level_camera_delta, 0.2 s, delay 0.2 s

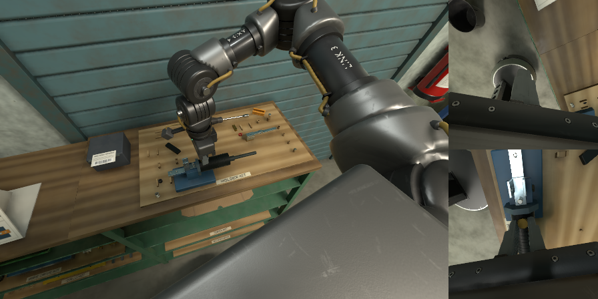R -67 484 344, 0 100 0, -40 0 92, 16. L -499 401 74, 0 100 0, 36 0 93, 0. Base. Head -30 52. Camera 593, 0 79 62, 100 0 0

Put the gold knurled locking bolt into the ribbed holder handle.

R501501497500575500515 L500500500500500500501 B500500500
